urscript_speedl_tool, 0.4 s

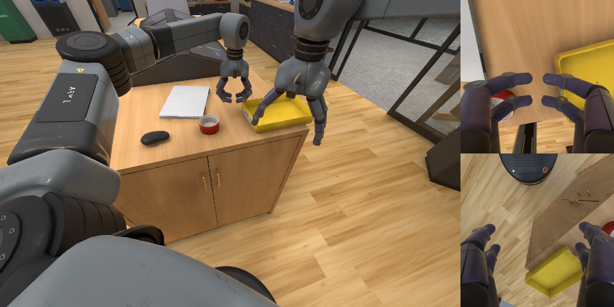R 160 301 379, 0 100 0, -88 0 47, 151, tips 22 -87 176, 22 87 176, -22 87 176, -22 -87 176. L 16 403 685, -1 100 1, 100 1 1, 16, tips 22 17 156, 22 -18 156, -22 -18 156, -22 17 156. Camera 484, 0 74 67, 100 0 0

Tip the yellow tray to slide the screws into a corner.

speedl(in_tool([0.000, 0.000, 0.000, 0.00, 0.00, 0.00]), a=5) # right
rq_move(0) # right
set_thumb([0.000, 0.000, 0.000]) # right
set_index([0.000, 0.000, 0.000]) # right
set_middle([0.000, 0.000, 0.000]) # right
set_ring([0.000, 0.000, 0.000]) # right
speedl(in_tool([-0.059, 0.224, 0.000, -0.01, 0.00, -0.02]), a=5) # left
rq_move(229) # left
set_thumb([0.000, 0.000, 0.000]) # left
set_index([0.000, 0.000, 0.000]) # left
set_middle([0.000, 0.000, 0.000]) # left
set_ring([0.000, 0.000, 0.000]) # left
